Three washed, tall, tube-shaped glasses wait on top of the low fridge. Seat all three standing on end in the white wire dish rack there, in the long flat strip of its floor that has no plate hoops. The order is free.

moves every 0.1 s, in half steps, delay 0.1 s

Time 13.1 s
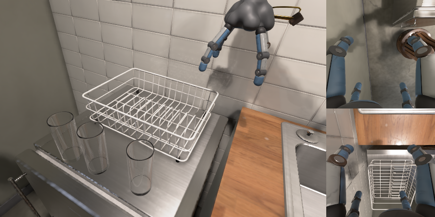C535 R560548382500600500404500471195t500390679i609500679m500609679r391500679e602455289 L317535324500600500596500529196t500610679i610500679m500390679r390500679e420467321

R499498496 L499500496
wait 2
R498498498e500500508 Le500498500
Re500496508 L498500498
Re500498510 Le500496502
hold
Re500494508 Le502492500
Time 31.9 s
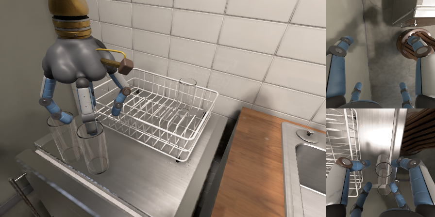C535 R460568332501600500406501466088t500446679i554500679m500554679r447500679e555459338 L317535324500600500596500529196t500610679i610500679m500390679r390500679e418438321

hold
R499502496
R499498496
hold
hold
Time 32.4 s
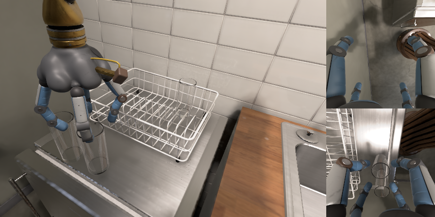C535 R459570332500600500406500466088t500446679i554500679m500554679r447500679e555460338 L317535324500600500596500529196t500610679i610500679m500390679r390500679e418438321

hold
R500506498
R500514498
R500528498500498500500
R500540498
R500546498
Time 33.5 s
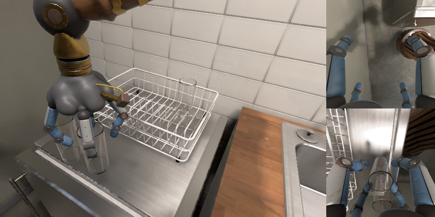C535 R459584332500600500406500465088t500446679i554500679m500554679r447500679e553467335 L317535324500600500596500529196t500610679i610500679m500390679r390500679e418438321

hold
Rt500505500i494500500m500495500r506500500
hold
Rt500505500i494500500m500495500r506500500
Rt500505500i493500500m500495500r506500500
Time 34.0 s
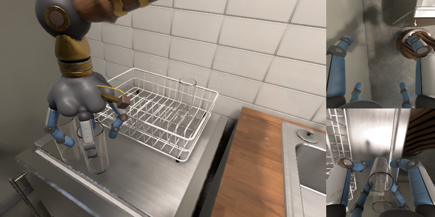C535 R459584332499600500406499465078t500452679i548500679m500549679r453500679e553467335 L317535324500600500596500529196t500610679i610500679m500390679r390500679e418438321

Rt500505500i494500500m500495500r506500500
Rt500505500i493500500m500495500r506500500
Rt500505500i493500500m500495500r506500500
Rt500505500i493500500m500495500r506500500
Rt500505500i493500499m500495500r506500500
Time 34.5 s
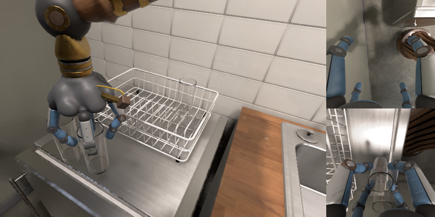C535 R459584332499600500406499465064t500459679i539500680m500542679r460500679e553467335 L317535324500600500596500529196t500610679i610500679m500390679r390500679e418438321

Rt500505500i498500499m500495500r501500499
Rt500499500m500495500
Rt500506497i487500495m500490496r512500495
Rt500513494i477500490m500481491r522500491
Rt500520491i470500486m500474487r529500487
R500494498t500519492m500475488
R500486498
R497472496
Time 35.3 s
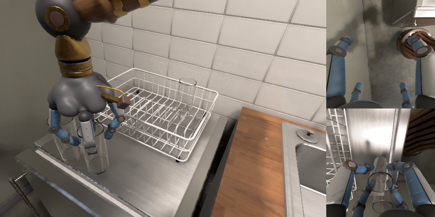C535 R460583332499600500406499465057t500462678i537500679m500538678r462501678e553467335 L317535324500600500596500529196t500610679i610500679m500390679r390500679e418438321

R497456496r528499488
R499436496
R500420498
R498418498e504452520
R498428498
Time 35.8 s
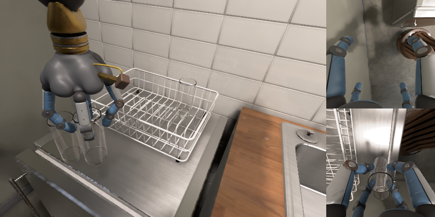C535 R460568332499600500406499466057t500462678i537500679m500538678r462500679e556457338 L317535324500600500596500529196t500610679i610500679m500390679r390500679e418438321

R497446496
R497464496
R500480498
hold
hold
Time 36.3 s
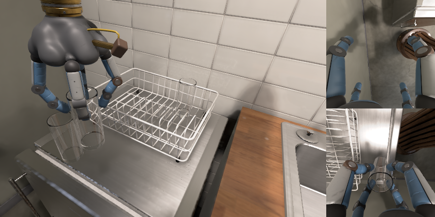C535 R459557332500600500406500465057t500462678i537500679m500538678r462500679e557453339 L317535324500600500596500529196t500610679i610500679m500390679r390500679e418438321

R497498496
hold
hold
R502488502
R508480511
R517468525
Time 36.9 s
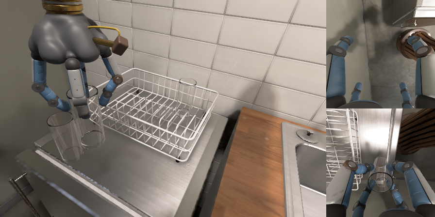C535 R461555334499600500406499465057t500462678i537500679m500538678r462500679e558451339 L317535324500600500596500529196t500610679i610500679m500390679r390500679e418438321

R526460540
R538460558500502498500r528498487
R549466572
R553474579500502500500
R553482581500502500500
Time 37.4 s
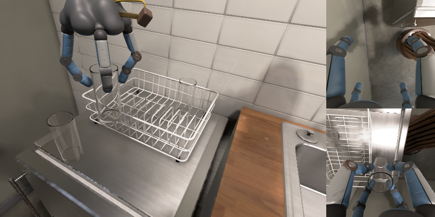C535 R471547350500600499406500466057t500462678i537500679m500538678r462500679e568439337 L317535324500600500596500529196t500610679i610500679m500390679r390500679e418438321

R555490583502504500500
R555494583e516478491
R553496583502502500500e511476496
R553496583502502500500
R555496583502504500500
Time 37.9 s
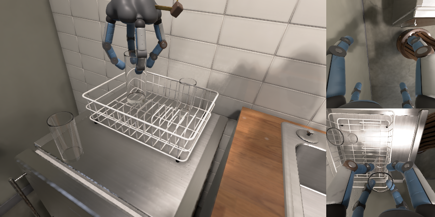C535 R487546374500600500405500469057t500462678i537500679m500538678r462500679e573432334 L317535324500600500596500529196t500610679i610500679m500390679r390500679e418438321

R555496581
R555502581502502498500
R553510581502502498500e486506511
R550526576502502500500e480516514
R544542569
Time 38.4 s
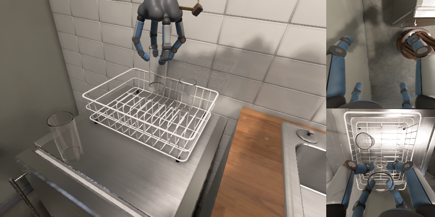C535 R504551399500600499404500471057t500462678i537500679m500538678r462500679e572433334 L317535324500600500596500529196t500610679i610500679m500390679r390500679e418438321

R535562552
R523578534
R511584514e467556509
R502578502e467550509
R499558496
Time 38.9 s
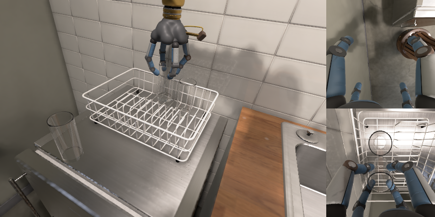C535 R509573406500600499404500471057t500462678i537500679m500538678r462500679e565447336 L317535324500600500596500529196t500610679i610500679m500390679r390500679e418438321

R497538495
R497522495
R499514496i472500487r528497487
R499504496
hold
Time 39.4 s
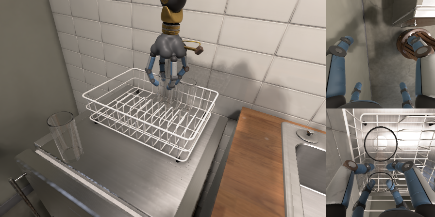C535 R509578406500600500404500471057t500462678i537500679m500538678r462500679e563452336 L317535324500600500596500529196t500610679i610500679m500390679r390500679e418438321

R497498496
hold
R497498496t500514494i479500491m500481492r521498491
Rt500505499i492500498m500493498r507499498
Rt500499500i501500500m500501500r499500500
Rt500499500i501500500m500501500r499500500
Rt500498500i501500500m500502500r499500500
Ri502500500m500502500r498500500
Rt500495500i507500500m500506500r493500500
Rt500494500i508500499
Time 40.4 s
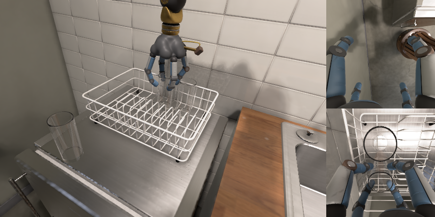C535 R508578406500600500404500471065t500458679i541500680m500542679r458500679e563452336 L317535324500600500596500529196t500610679i610500679m500390679r390500679e418438321

Rt500496500i506500499
Ri502500500
hold
hold
R499488496t500495500i505500500m500506500r495500500
R499476496t500493500i507500500m500508500r493500500
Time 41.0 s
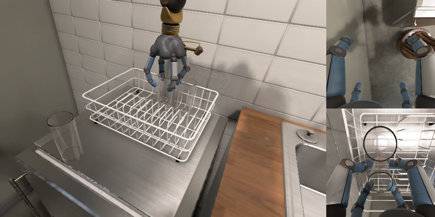C535 R508577406500600500404500471075t500453679i547500679m500547679r453500679e564452336 L317535324500600500596500529196t500610679i610500679m500390679r390500679e418438321

R500456498
R495440495e509464506
R477432478m500501500e510458508
R457436460e507464507
R438460443e499480506
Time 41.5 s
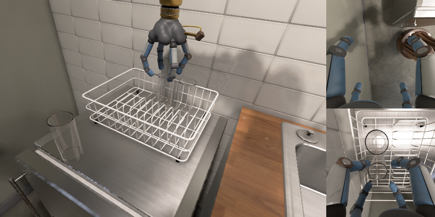C535 R504563402500600501404500471087t500447679i554500679m500554679r447500679e568442336 L317535324500600500596500529196t500610679i610500679m500390679r390500679e417438321

R425484429e486500511
R418500425e478514513
R418504425e475514515
R420504424
R420504424
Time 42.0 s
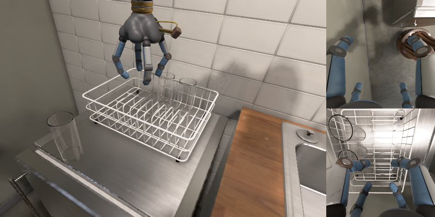C535 R483562383500600501404501471088t500446679i554500679m500554679r446500679e564443338 L317535324500600500596500529196t500610679i610500679m500390679r390500679e418438321

R420504424
R420504424e459526518
R420504424e453524522
R418504425e449530520
R418504425e447534519
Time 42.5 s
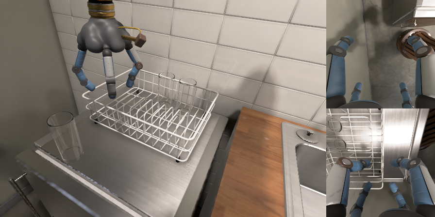C535 R461563363501600500404501471088t500446679i554500679m500554679r446500679e553450343 L317535324500600500596500529196t500610679i610500679m500390679r390500679e418438321

R420504424e442534518
R422506426e438534517
R425510429e437538513
R437514441e445536509
R452520453e454530505
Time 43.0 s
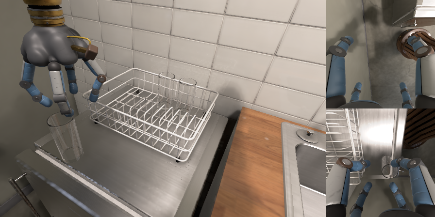C535 R440566345500600500404501471088t500446679i554500679m500554679r446500679e538459347 L317535324500600500596500529196t500610679i610500679m500390679r390500679e418438320

R472520471
R487518486 L500498498
hold
hold
hold
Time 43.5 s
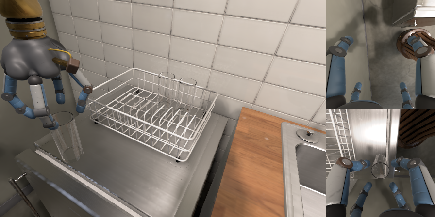C535 R437570341500600500404500471088t500446679i554500679m500554679r446500679e533463347 L317535324500600500596500529196t500610679i610500679m500390679r390500679e418438320

hold
R499506496
R499516496
R500528498
R500540498
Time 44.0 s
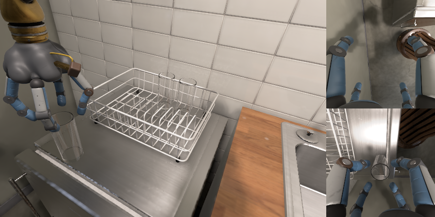C535 R437574341500600500404500471088t500446679i554500679m500554679r446500679e533465346 L317535324500600500596500529196t500610679i610500679m500390679r390500679e418438320

R500546498
R500544498
R500532498
R499518496
R500506498
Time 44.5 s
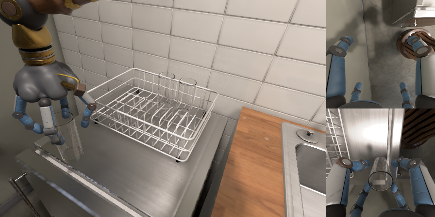C535 R437584341500600500404500471088t500446679i554500679m500554679r446500679e531470344 L317535324500600500596500529196t500610679i610500679m500390679r390500679e418438320

hold
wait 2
Rt500505500i494500500m500495500r506500500
hold
Rt500505500i494500500m500495500r506500500
Rt500505500i494500500m500495500r506500500
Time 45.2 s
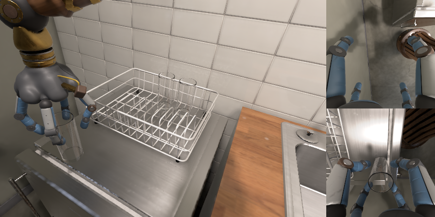C535 R437584341500600500404500471079t500451679i549500679m500550679r451500679e531470343 L317535324500600500596500529196t500610679i610500679m500390679r390500679e418438320

Rt500505500i494500500m500495500r506500500
Rt500505500i494500500m500495500r506500500
Rt500505500i494500500m500495500r506500500
Rt500505500i494500500m500495500r506500500
Rt500505500i494500500m500495500r506500500
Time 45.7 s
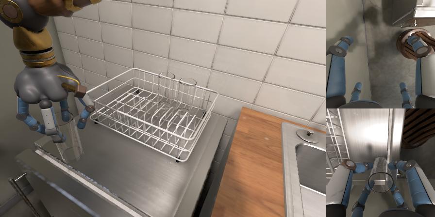C535 R437584341500600500404500471065t500458679i541500679m500543679r459500679e531470344 L317535324500600500596500529196t500610679i610500679m500390679r390500679e418438320

Rt500505500i498500500m500495500r503500500
Rt500501500i497500499m500499500r503500499
Rt500508497i487500495m500489496r513500495
Rt500514494i477500490m500479491r523500490
Rt500519491i471500486m500473487r529500486
R499494496m500474488
R499486496
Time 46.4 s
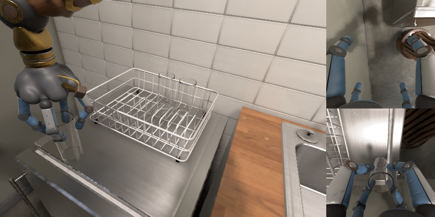C535 R437584341500600500404500471057t500463678i537500679m500539678r463500679e531470344 L317535324500600500596500529196t500610679i610500679m500390679r390500679e418438320

R500472498t500517492
R500458498
R498438498e507468515
R497422496e510458518
R500418498e509458516
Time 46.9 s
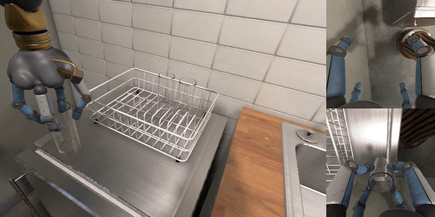C535 R437568341500600500404500471057t500463678i537500679m500539678r463500679e534463346 L317535324500600500596500529196t500610679i610500679m500390679r390500679e418438320

R499426496e509464515
R497444496e504472511
R500464498e502482508
R498480498e501492504
R497490496e498496502
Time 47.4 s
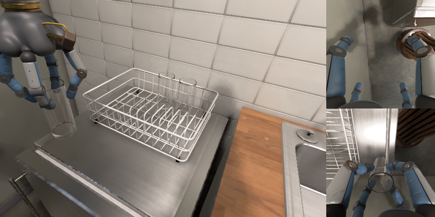C535 R437558341500600500404500471057t500463678i537500679m500539678r463500679e536457348 L317535324500600500596500529196t500610679i610500679m500390679r390500679e418438320

Re498498502
R499498496500500500500
hold
hold
R503490504
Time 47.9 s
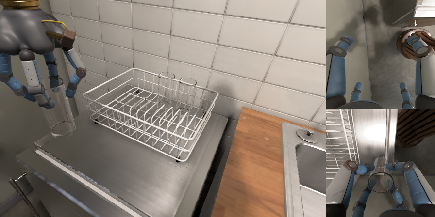C535 R437558341500600500404500471057t500463678i537500679m500539678r463500679e536457348 L317535324500600500596500529196t500610679i610500679m500390679r390500679e418438320

R508480511
R520468527
R531460543
R543460561
R551464573e542456496
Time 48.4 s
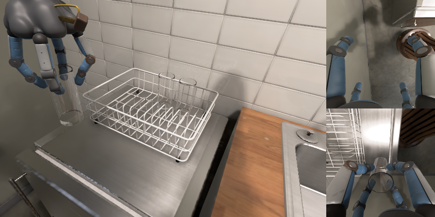C535 R445549353500600500404500471057t500463678i537500679m500539678r463500679e544450348 L317535324500600500596500529196t500610679i610500679m500390679r390500679e418438320

R555474581i473501487r527499487e540460494
R555484583e535470491
R557492582e529480490
R555496583e525484491
R556498585e517486494
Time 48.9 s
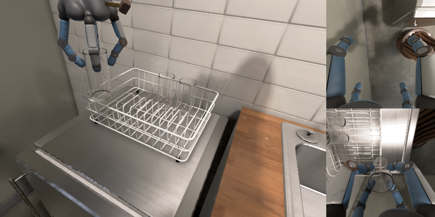C535 R460547374500600499404500471057t500463678i537500679m500539678r463500679e554442345 L317535324500600500596500529196t500610679i610500679m500390679r390500679e418438320

R558496584e515486495
R557496582e511490496
R557496582e504494499
R557500582e500500500
R555508581e491508504
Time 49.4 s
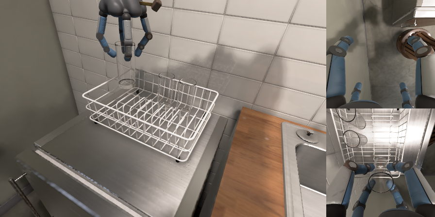C535 R476547398500600499404500471057t500463678i537500679m500539678r463500679e557439344 L317535324500600500596500529196t500610679i610500679m500390679r390500679e418438321

R553524579e483516506
R549540572e475526507
R540562555e469540506
R526580538e460552506
R511586516e458556504
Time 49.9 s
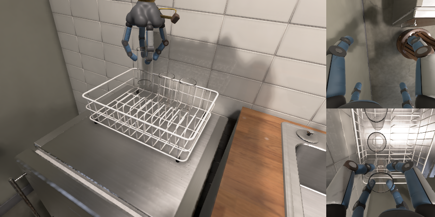C535 R488562416499600499404499471057t500463678i537500679m500539678r463500679e552448345 L317535324500600500596500529196t500610679i610500679m500390679r390500679e418438321

R503578504e462552502
R497560496e467542500
R497542495e474530501
R497526495e480520500
R497514495e484516501
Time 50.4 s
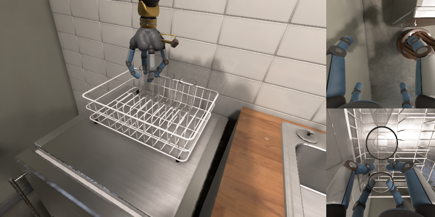C535 R489578417500600500404500471057t500463678i537500679m500539678r463500679e546457344 L317535324500600500596500529196t500610679i610500679m500390679r390500679e418438321

Re486508503
R499500496
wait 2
R499502496t500509497i486500495m501486495r514500495
Rt500501500i499500500m500499500r501500500
Rt500499500i501500500m500501500r499500500
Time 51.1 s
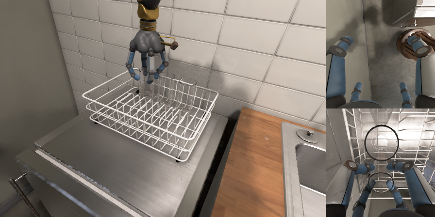C535 R489578417500600500404500471058t500462679i538500679m500540679r462500679e545457344 L317535324500600500596500529196t500610679i610500679m500390679r390500679e418438320

Rt500498500i501500500m500501500r499500500
Ri502500500m500501500r498500500
Rt500498500i502500500m500502500r498500500
Rt500494500i507500500m500506500r493500500
Ri506500500
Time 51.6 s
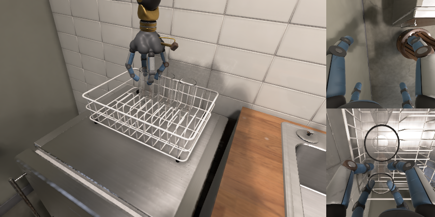C535 R489579417500600500404500471068t500457679i543500679m500545679r457500679e545458344 L317535324500600500596500529196t500610679i610500679m500390679r390500679e418438320

Ri504500500m500503500r496500500
R497496496
Rm500499500
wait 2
R499490496t500494500i505500499m500505500r495500499
R499478496t500492500i508500499m500508500r492500499
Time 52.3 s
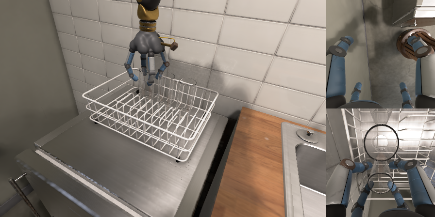C535 R489578417500600500404500471074t500453679i546500679m500547679r453500679e546457344 L317535324500600500596500529196t500610679i610500679m500390679r390500679e418438320

R500460498i507500500
R499444496
R499424494e516460509
R497414486e522450508
R491414467e529454500
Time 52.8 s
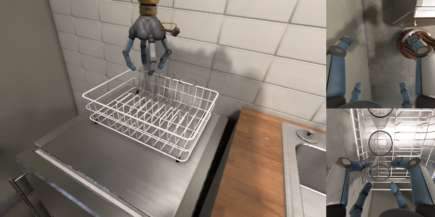C535 R489562416500600501404500471088t500447679i553500679m500554679r446500679e552447344 L317535324500600500596500529196t500610679i610500679m500390679r390500679e418438321

R486424442e537458491
R484444420e536470487
R481464406498500500500e537482480
R478480402e529492482
R480488408e522496485
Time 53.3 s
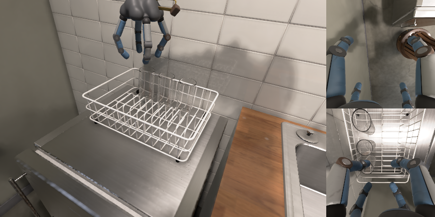C535 R484549396500600501404500471088t500446679i553500679m500554679r446500679e564439339 L317535324500600500596500529196t500610679i610500679m500390679r390500679e418438321

R482492420e514502489
R487494437e511502492
R491496455e504500497
R493496473
R495496487
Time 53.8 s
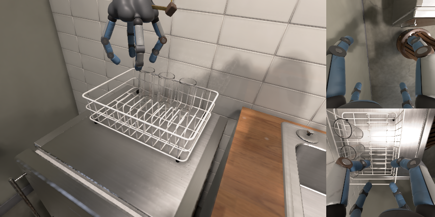C535 R481547381500600501404500471088t500446679i553500679m500554679r446500679e568438337 L317535324500600500596500529196t500610679i610500679m500390679r390500679e418438321

hold
hold
hold
hold
hold
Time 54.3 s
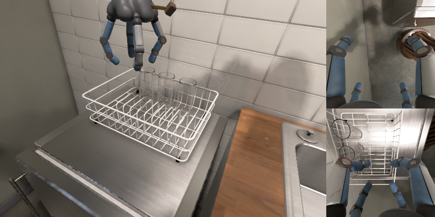C535 R481547381500600500404500471088t500446679i553500679m500554679r446500679e568438337 L317535324500600500596500529196t500610679i610500679m500390679r390500679e418438321

hold
hold
hold
hold
hold
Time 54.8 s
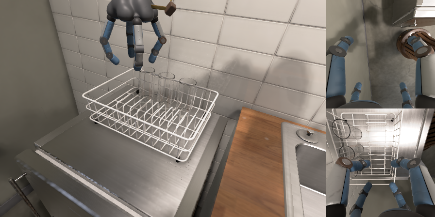C535 R481547381500600500404500471088t500446679i553500679m500554679r446500679e568438337 L317535324500600500596500529196t500610679i610500679m500390679r390500679e418438321

done
